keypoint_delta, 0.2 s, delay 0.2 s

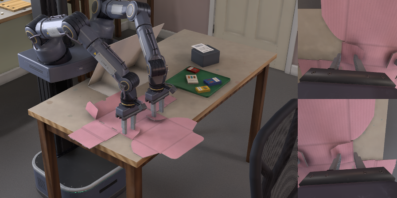R -88 1070 1613, -3 100 -2, -67 -3 -74, 40. L 37 1069 1751, 3 100 2, -67 4 -74, 40. Base. Camera 1897, 0 50 87, 100 0 0

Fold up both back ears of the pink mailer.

R500505501504500503498500497 L499505499498500497504500504 B500500500
